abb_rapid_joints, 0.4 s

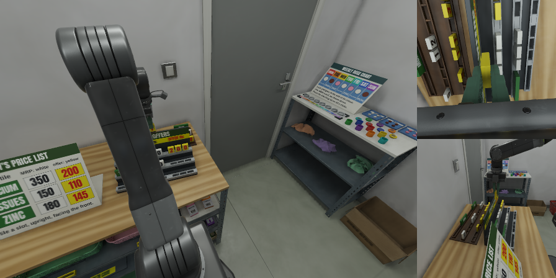R joints -2 35 73 0 72 -81, 599 -43 262, 1 0 -100, -99 12 0, 11. Torso joints 540. Base. Camera -92 -34 733, 68 -31 -66, -41 -91 0
MoveAbsJ [-2.2,35.2,72.6,0.2,71.8,-80.8], vmax, fine, tool0;
g_MoveTo 10.7;
Set_torso [540.1];
Set_base [0.0,0.0,0.0];

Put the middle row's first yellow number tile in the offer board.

MoveAbsJ [3.0,32.6,89.9,-0.3,57.4,-85.4], vmax, fine, tool0;
g_MoveTo 0.0;
